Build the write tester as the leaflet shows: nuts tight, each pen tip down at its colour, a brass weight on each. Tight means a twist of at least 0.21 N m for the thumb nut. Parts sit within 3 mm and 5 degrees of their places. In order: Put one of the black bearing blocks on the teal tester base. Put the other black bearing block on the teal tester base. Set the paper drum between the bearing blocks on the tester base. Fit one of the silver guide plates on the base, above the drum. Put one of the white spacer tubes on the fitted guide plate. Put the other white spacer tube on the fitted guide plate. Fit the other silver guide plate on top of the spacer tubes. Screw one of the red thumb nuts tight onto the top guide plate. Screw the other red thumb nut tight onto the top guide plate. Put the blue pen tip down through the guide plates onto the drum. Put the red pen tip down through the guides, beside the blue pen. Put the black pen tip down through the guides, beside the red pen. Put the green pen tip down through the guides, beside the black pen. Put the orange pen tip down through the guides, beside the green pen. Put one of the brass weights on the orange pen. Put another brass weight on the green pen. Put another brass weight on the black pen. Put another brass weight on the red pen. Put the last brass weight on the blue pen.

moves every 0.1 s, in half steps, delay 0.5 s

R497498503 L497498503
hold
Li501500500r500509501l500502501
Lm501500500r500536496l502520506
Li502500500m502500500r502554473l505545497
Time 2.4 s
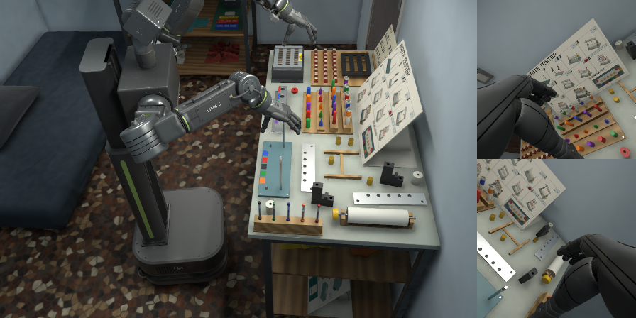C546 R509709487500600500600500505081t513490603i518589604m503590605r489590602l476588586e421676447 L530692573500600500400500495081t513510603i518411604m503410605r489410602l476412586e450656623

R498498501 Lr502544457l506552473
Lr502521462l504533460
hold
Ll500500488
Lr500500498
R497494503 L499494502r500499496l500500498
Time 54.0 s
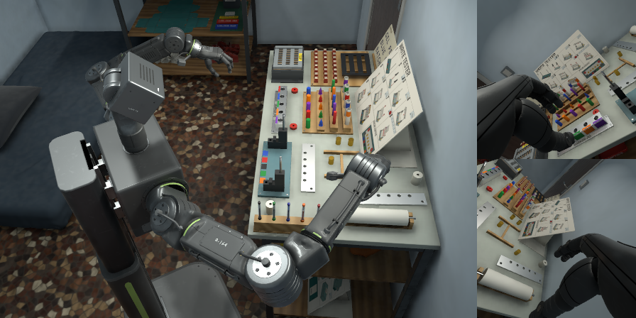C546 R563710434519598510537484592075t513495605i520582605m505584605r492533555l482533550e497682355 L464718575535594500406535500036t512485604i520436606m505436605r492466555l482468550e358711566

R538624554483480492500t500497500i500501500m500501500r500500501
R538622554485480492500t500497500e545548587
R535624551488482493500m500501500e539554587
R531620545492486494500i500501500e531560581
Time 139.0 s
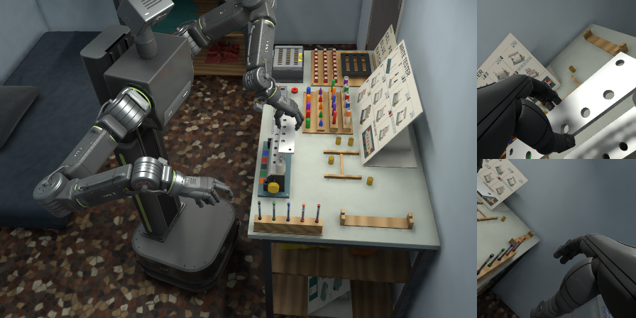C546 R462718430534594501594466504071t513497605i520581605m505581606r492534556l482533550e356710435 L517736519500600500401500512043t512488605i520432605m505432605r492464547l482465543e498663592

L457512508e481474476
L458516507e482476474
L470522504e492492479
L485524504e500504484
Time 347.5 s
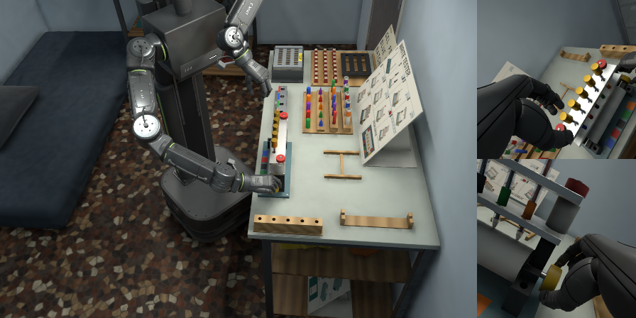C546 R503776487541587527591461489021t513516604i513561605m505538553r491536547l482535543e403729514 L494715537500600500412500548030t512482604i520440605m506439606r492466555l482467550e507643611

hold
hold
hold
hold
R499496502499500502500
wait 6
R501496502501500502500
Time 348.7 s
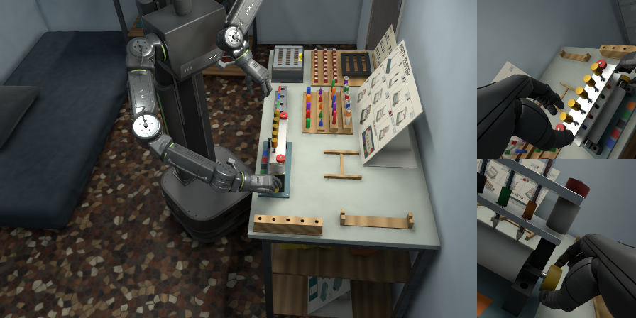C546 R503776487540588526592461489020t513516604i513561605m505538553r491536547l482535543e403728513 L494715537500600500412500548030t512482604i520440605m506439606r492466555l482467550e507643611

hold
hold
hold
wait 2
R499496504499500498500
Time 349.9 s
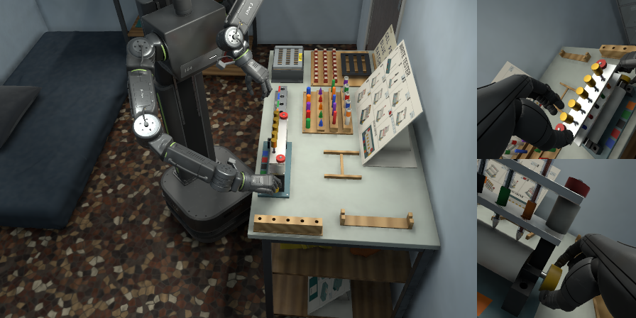C546 R503776487539588527592462489021t513516604i513561605m505538553r491536547l482535543e403728513 L494715537500600500412500548030t512482604i520440605m506439606r492466555l482467550e507643611

Rt500509499i501492499
Rt501507499i501494499
Rt501506499i501495499m500500501r500500501l500500501
Ri501496499m500500502r500499502l500499501
Rt500505499m500500503r500499503l501499502
Ri500497500l501499502
Rm500499502r500500502
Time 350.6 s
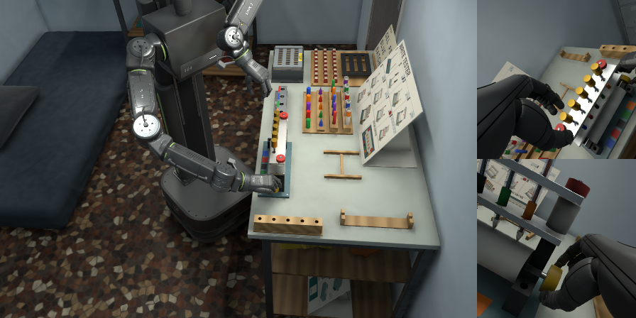C546 R503776487540588527592462489021t512516604i513562605m505538553r491536547l482535543e403728513 L494715537500600500412500548030t512482604i520440605m506439606r492466555l482467550e507643611

Rm500499502l500500501
Rt501504500r500500501l500500501
hold
Rm500500501r500500501
Rl501500501
R501496502501500502500m500500501
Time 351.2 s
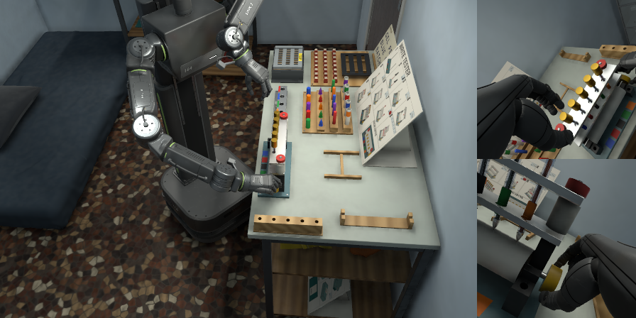C546 R503776487540588527592462489022t512515604i512562605m505537556r491535550l482534545e403728513 L494715537500600500412500548030t512482604i520440605m506439606r492466555l482467550e507643611

hold
hold
hold
R499498502499500498500
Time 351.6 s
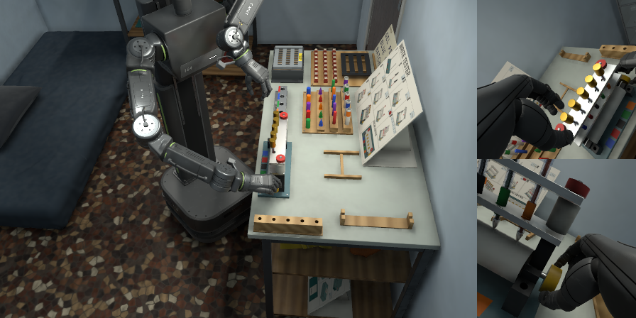C546 R503776487540588527592462489022t512515605i512562605m505536558r491535551l482534546e403728513 L494715537500600500412500548030t512482604i520440605m506439606r492466555l482467550e507643611

R499498502499500496500
R499498502498500494500
R499498504498500494500
hold
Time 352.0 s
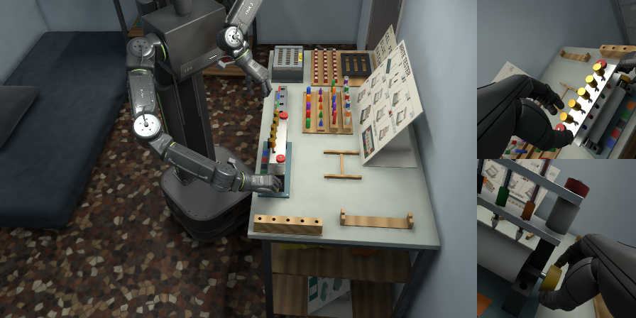C546 R503776487539588527592462489022t513515605i512562605m505536558r491535552l482534547e403728513 L494715537500600500412500548030t512482604i520440605m506439606r492466555l482467550e507643611

R499498502499500496500
R499498502499500496500
R499498502499500496500
hold
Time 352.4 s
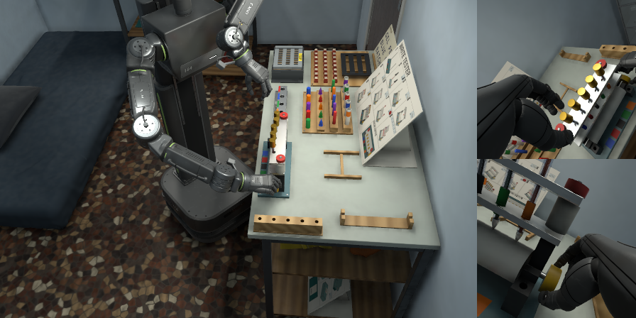C546 R503776487541587527591460489022t513515605i512562605m505536558r491535552l482534547e403728514 L494715537500600500412500548030t512482604i520440605m506439606r492466555l482467550e507643611

hold
hold
hold
hold
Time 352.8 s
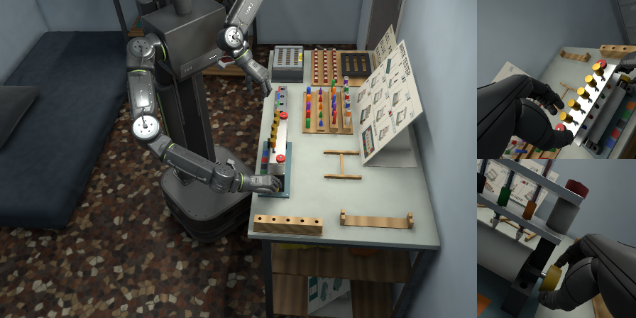C546 R503776487543586526590458489022t513515605i512562605m505536558r491535552l482534547e402729514 L494715537500600500412500548030t512482604i520440605m506439606r492466555l482467550e507643611

hold
R499498504499500498500
hold
hold
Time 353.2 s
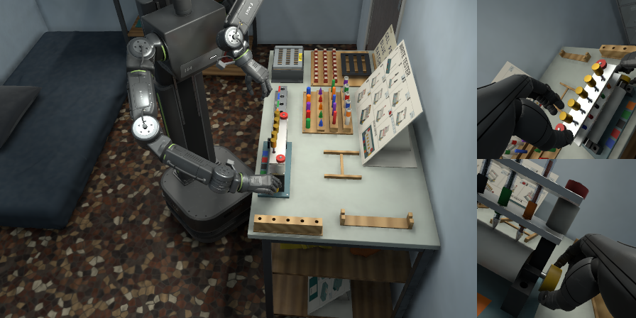C546 R503776487544586526590458490022t513515605i512562605m505536558r491535552l482534547e402730514 L494715537500600500412500548030t512482604i520440605m506439606r492466555l482467550e507643611

hold
hold
hold
R501496502501500502500
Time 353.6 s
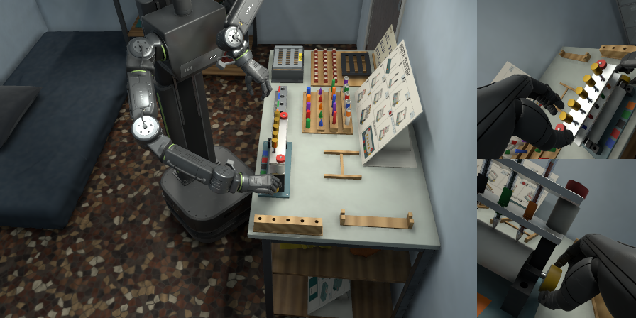C546 R503776487544586526590457490022t513515605i512562605m505536558r491535552l482534547e402730514 L494715537500600500412500548030t512482604i520440605m506439606r492466555l482467550e507643611

hold
R501496502501500504500
R501496502499500504500
R501496504500500506500
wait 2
R501498502501500502500t499504499
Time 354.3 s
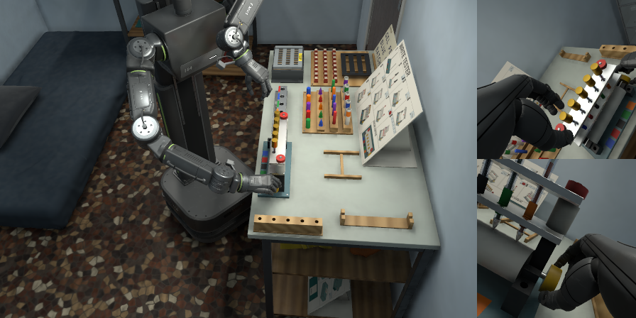C546 R503776487544586526590457489022t513515605i512562605m505536558r491535552l482534547e402730514 L494715537500600500412500548030t512482604i520440605m506439606r492466555l482467550e507643611

hold
hold
hold
hold
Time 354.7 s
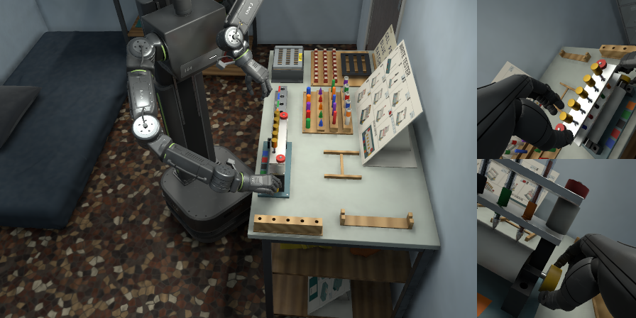C546 R503776487542587526591460489022t513515605i512562605m505536558r491535552l482534547e402729514 L494715537500600500412500548030t512482604i520440605m506439606r492466555l482467550e507643611

hold
hold
hold
R499496504499500502500
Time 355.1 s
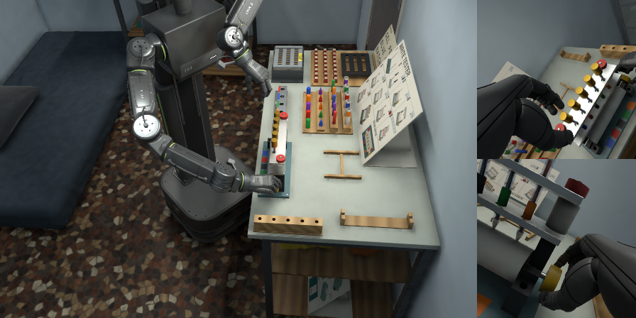C546 R503776487541587527591461489022t512515604i512562605m505536558r491535552l482534547e403729514 L494715537500600500412500548030t512482604i520440605m506439606r492466555l482467550e507643611

hold
hold
hold
hold
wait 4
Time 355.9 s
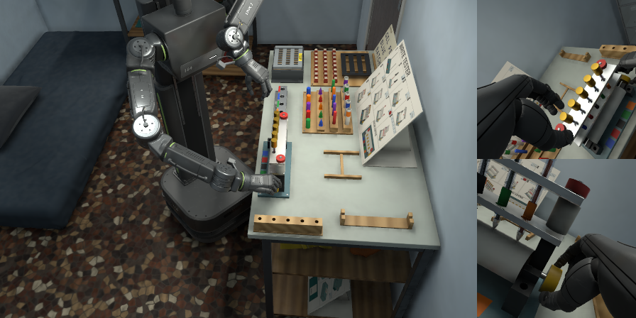C546 R503776487540588526592462489022t512515604i512562605m505536558r491535552l482534547e403728513 L494715537500600500412500548030t512482604i520440605m506439606r492466555l482467550e507643611

hold
hold
hold
R499498502
hold
hold
hold
hold
Rt501504500i501497500
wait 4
R499496502501500502500
hold
hold
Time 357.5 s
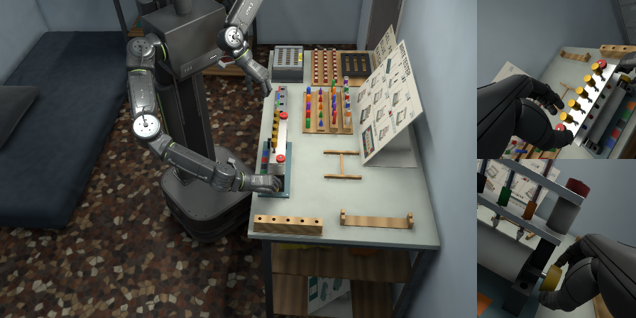C546 R503776487540588526592462489021t513515605i513563606m505536558r491535552l482534547e403728513 L494715537500600500412500548030t512482604i520440605m506439606r492466555l482467550e507643611

hold
hold
hold
hold
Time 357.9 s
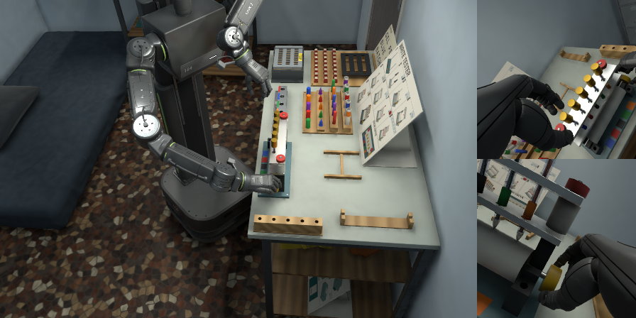C546 R502776487539588527592462489021t513515605i513563606m505536558r491535552l482534547e403728513 L494715537500600500412500548030t512482604i520440605m506439606r492466555l482467550e507643611

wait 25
Rt500502500i500498500
Rt500501500i500499500
Rt500499500i500501500
Rt500498500i500502500
Rt500497500i500503500
Rt500497500i500503500
Rt500492500i500508500m500500502r500500501l500500501
Ri500508500m500500503r500500502
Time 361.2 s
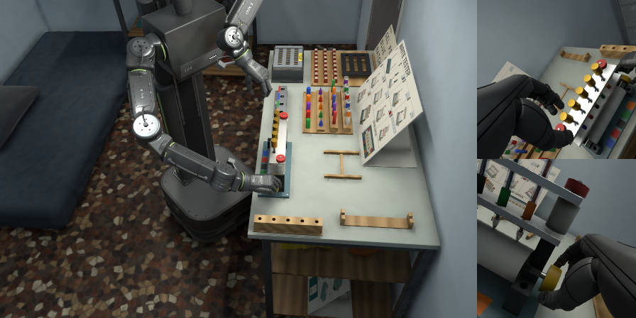C546 R502776487539588527592462489022t513515605i513563606m505536558r491535552l482534547e403728513 L494715537500600500412500548030t512482604i520440605m506439606r492466555l482467550e507643611

Rl500500501
Ri500502499m500500502l500500501
Rr500500501l500500501
hold
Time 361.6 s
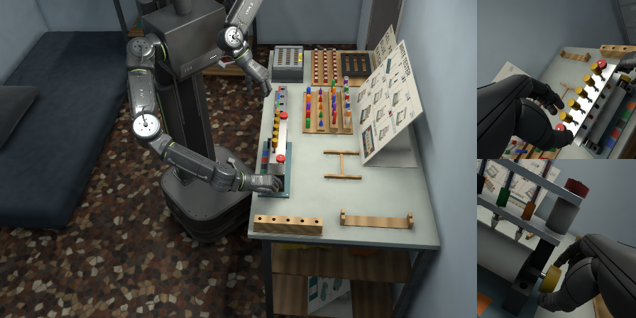C546 R502776487539588527592462489027t513512605i513566606m505536558r491535552l482534547e403728513 L494715537500600500412500548030t512482604i520440605m506439606r492466555l482467550e507643611

hold
Rr500499501
Rl500499501
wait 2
Rt500503500i500494501
Rl501500500
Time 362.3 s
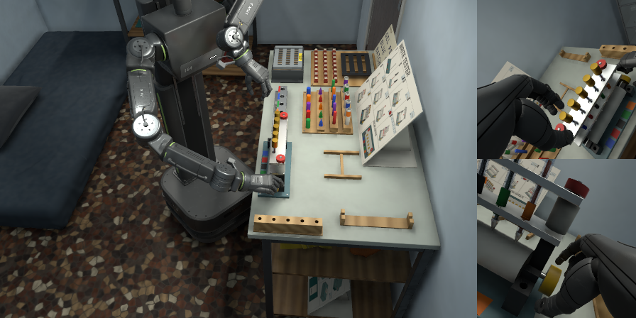C546 R502776487539588527592462489037t513505605i513573605m505536562r492534555l482534549e403728513 L494715537500600500412500548030t512482604i520440605m506439606r492466555l482467550e507643611

Rt500503500i500495500
Rt500503500i500496500
Rt500503500i500495500
Rt500503500i500495500
Rt500504500i500494500
Rt500504500i500494500
Rt500504500i500498500
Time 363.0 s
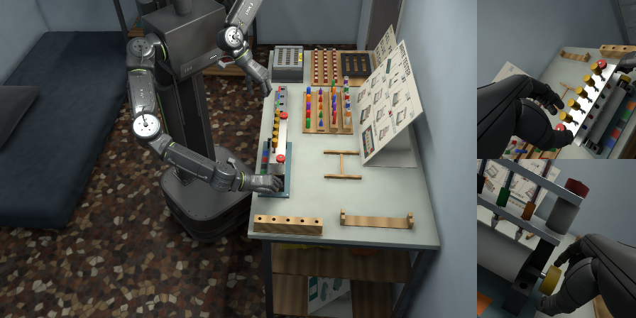C546 R502776487539588527592462489031t513508605i513567606m505536562r492534555l482533550e403728513 L494715537500600500412500548030t512482604i520440605m506439606r492466555l482467550e507643611

Rt500505500
Rt500501499i500496499
Rt500504499i501491498m500500499r500500499
Rm500500498r500500498l500500498
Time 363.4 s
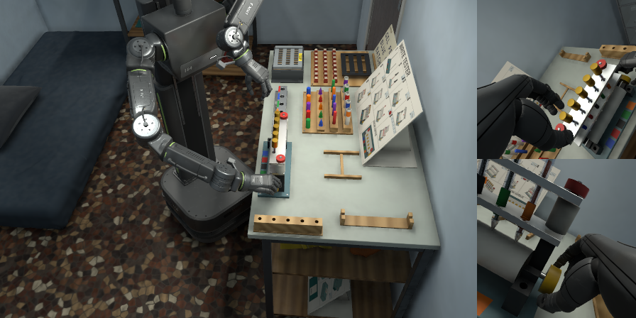C546 R502776487539588527592462489025t513512605i513562606m505536562r492534555l482533550e403728513 L494715537500600500412500548030t512482604i520440605m506439606r492466555l482467550e507643611

Rm500500497
Rr500500498l500500498
Rt500505500i500493499m500500498r500500498l500501498
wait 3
R499498502499500504500
